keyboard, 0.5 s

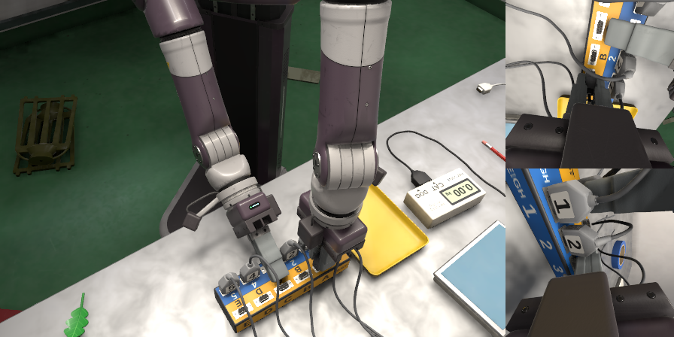R 36 637 324, 44 49 -75, 24 -87 -42, 0. L 107 618 340, 0 100 -2, -51 1 86, 14. Camera 1486, 0 76 64, 100 1 0

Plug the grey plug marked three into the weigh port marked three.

R> r1 L> r13 w1 x7
